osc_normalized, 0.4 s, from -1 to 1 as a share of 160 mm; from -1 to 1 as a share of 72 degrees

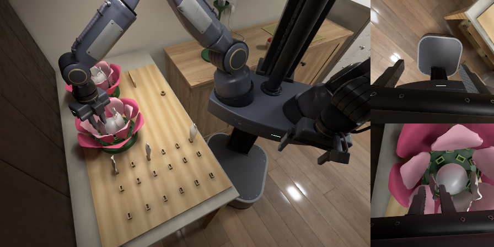R 417 -550 145, 8 -1 -100, -98 19 -8, 23. L 302 100 203, 0 0 -100, 0 -100 0, 100. Base. Camera 666 -121 684, -55 -22 -80, -39 92 2

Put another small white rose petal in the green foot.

[0.023, 0.066, 0.272, -0.006, 0.000, -0.021, 0.57, 0.000, 0.000, 0.000, 0.000, 0.000, 0.000, -0.82, 0.000, 0.000, 0.000]
